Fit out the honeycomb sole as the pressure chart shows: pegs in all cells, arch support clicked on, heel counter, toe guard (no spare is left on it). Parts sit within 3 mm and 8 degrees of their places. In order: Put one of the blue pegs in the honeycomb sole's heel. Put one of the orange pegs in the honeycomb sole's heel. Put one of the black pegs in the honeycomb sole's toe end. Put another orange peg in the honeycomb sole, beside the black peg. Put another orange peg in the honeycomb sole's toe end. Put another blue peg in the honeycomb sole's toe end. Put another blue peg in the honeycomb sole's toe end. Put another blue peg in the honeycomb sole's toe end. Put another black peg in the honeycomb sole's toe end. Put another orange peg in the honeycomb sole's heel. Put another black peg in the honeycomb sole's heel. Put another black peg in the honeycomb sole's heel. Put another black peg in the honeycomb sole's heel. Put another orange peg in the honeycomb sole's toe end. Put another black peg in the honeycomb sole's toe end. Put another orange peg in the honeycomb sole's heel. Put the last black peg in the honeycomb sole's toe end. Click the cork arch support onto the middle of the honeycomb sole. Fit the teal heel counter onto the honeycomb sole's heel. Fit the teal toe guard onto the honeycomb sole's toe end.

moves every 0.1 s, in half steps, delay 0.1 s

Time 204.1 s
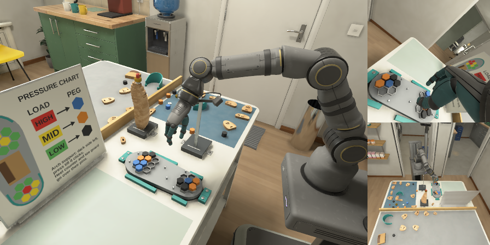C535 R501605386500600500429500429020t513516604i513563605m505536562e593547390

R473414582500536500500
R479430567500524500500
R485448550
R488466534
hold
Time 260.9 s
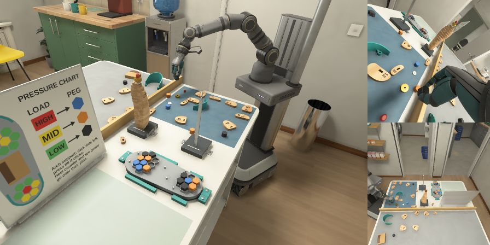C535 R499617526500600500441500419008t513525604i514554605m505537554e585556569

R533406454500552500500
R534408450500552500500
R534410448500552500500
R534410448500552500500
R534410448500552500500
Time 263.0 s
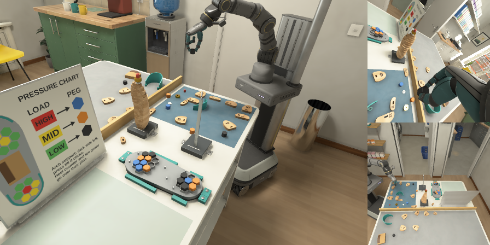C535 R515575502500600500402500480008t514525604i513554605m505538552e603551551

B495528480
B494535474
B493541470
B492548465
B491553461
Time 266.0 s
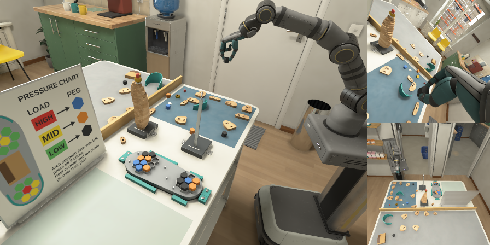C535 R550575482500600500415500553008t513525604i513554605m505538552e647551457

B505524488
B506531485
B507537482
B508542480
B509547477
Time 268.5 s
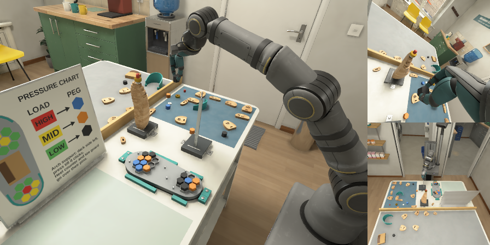C535 R498575427500600500452500588008t513525604i513554605m505538552e573551359

B506534483
B505528487
B504522490
B503515493
B502508496
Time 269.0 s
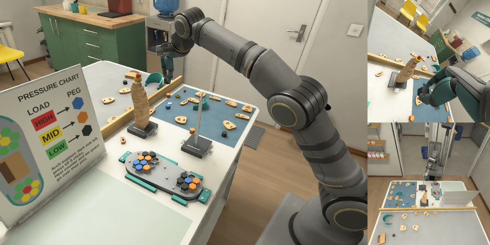C535 R492575423500600500456500590008t513525604i513554605m505538552e561551350

hold
hold
hold
hold
hold
hold
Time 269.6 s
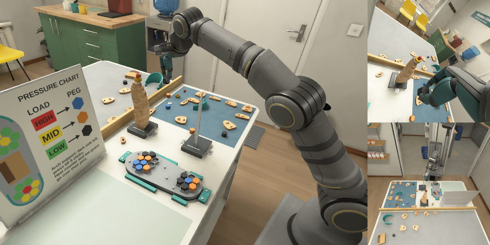C535 R491575423500600500457500590008t513525604i513554605m505538552e560551349

R500500500
R498510498500504500500
R494528490500512500500
R490552481500522500500e497494479
R484576470500534500500e494496472
R481598459500544500500t501510498i502488496e490500471
R478614450500552500500e481506473
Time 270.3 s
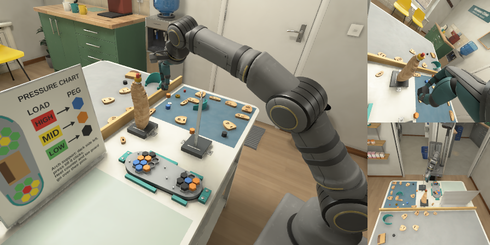C535 R490580421500600500464500593008t513525604i513554605m505538552e559551347

R481626440500558500500e474514478
R482634433500564500500e467524482
R488640428500568500500e463532492
R491638422500570500500e459540499
R495632423502568500500e461544508
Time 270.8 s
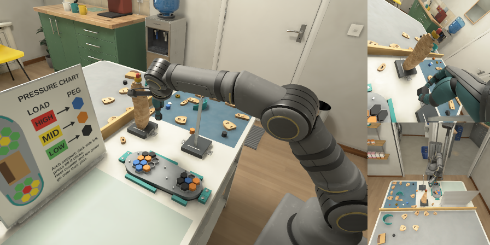C535 R486606409500600499504501600009t513524605i514553605m505538552e555554342

R499618424502562500500e464544514
R501598433502552500500e470540516
R502572447500540500500e476534515
R502546466500526500500e483524511
R502524482
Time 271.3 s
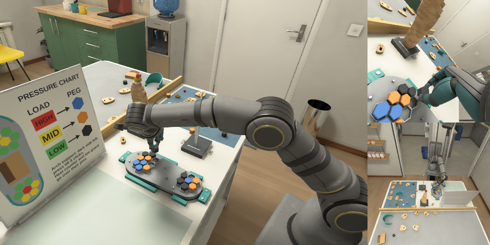C535 R485628395500600500542500591009t513524605i514553605m505538552e548561344

hold
R502502498498502500500
R502500500
hold
hold
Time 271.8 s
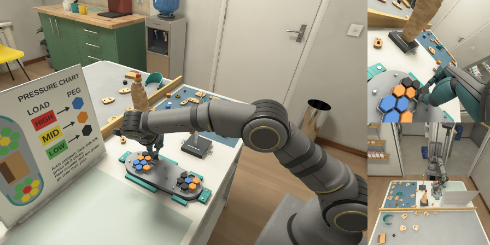C535 R485631393500600500547500588009t513524605i514553605m505538552e547563345

hold
hold
hold
Rt502512497i501490497
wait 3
R502506500500502500500
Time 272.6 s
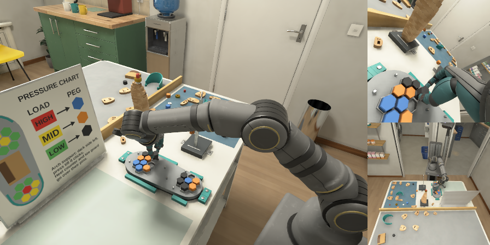C535 R485631393500600500547500588009t514524605i513553605m505538552e547563345

R504514499500504500500
R504518499
R502516500
R502512500
R500510502
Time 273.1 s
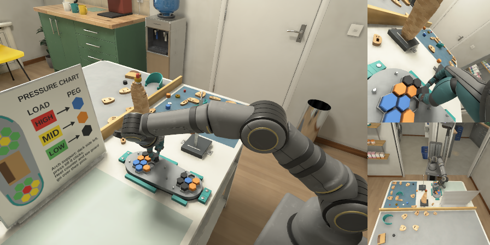C535 R485633392500600500549500587009t514524605i513553605m505538552e546564345

R502510500
R500510502
R502510502
R502510502
hold
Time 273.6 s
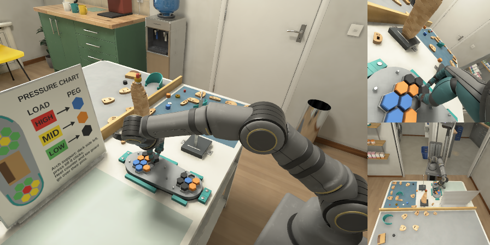C535 R485635392500600500549500587009t513524605i513553605m505538552e546564345

hold
hold
hold
Rt500506499i500495499
Rt499500500i500499500
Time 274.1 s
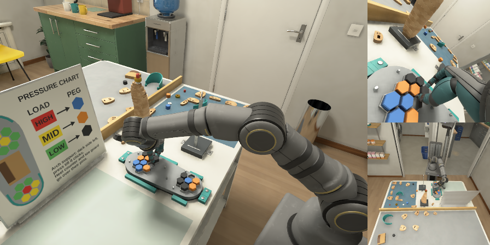C535 R485636392500600500549500587009t513524605i513553605m505538552e546565345

Rt500499500i500501500
Rt500499500i500502500
Rt500498500i500502500
Rt500498500i500503500
Rt500493499i500507500m500499504
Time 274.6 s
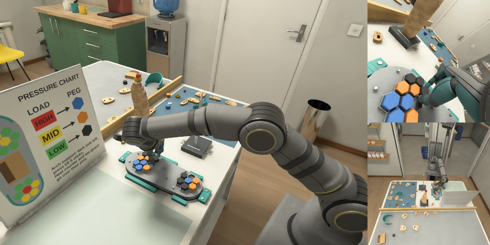C535 R485636392500600500549500587013t513521605i513556605m505538552e546565345

Rt500494499m500500505
Rt500496499m500500505
Rt500499500m500500505
Rm500500505
hold
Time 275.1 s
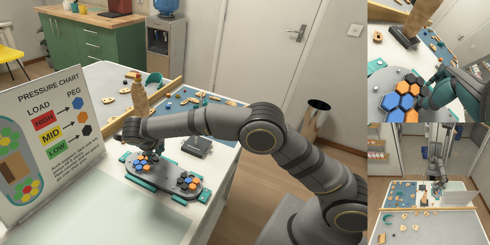C535 R485636392500600500549500587021t513516604i513562605m505537559e546565345

Rm500500502
hold
R500494500
R502482500
R502472500
R502470502
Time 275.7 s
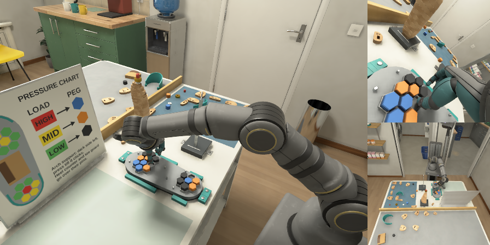C535 R485635392500600500549500587021t513516605i513562605m505537562e546564345

R500476502
R500484502
hold
hold
hold
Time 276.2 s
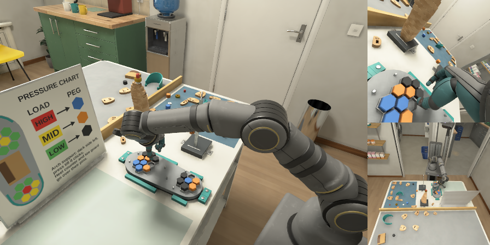C535 R485631392500600500549500587021t513516605i513562605m505537562e547563345

hold
Rt500499500i500502500
Rt500494501i500508501
Rt500485501i500517501
Rt500478499i500520499
Rt500479498i500518498
Ri500511498
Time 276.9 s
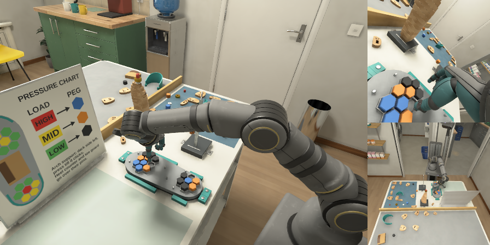C535 R485631392500600500549500587042t513503606i513578606m505537562e547563345

hold
hold
hold
R502478500t500508500i500495501
R502454500500498500500t500512497i500490496
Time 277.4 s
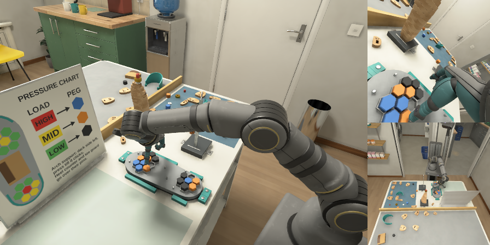C535 R485631392500600500549500587060t513490603i513587604m505537562e547563345

R502416502500488500500t500515490i500488491
R502386502500478500500t500513487i500491489
R502368502502466500500t500511490i500491489
R505362505502456500500t501510495i501490494
R513366517502450500500t500501500i500499500
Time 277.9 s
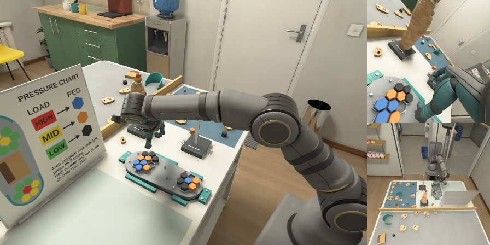C535 R485616392500600500541500591032t513509593i513571595m505537562e551557344

R524372532502448500500t500504499i500497498m500500498
R537386553502446498500t500501499i500498499m500500501
R548402570502446498500t500503498i501494497m499500500
R558418587502446500500t500504499i501494498m500500498
R565430596502446500500t501500500i500499500m500500501
